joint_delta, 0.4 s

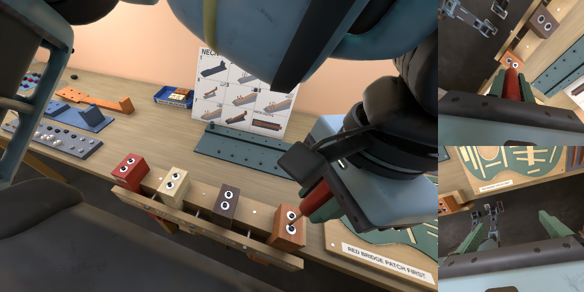R joints 39 114 23 126 131 -102 43, 291 -365 302, 0 0 -100, 0 -100 0, 110. L joints 153 2 -96 104 125 -79 31, 323 -72 218, -1 1 -100, 91 42 0, 26. Torso joints 404. Base. Head 20 48. Camera 188 27 448, 63 23 -74, 34 -94 0

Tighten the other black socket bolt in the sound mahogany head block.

R501501501498501499499500 L505502499502500499953474 T499 B500500500 E500500
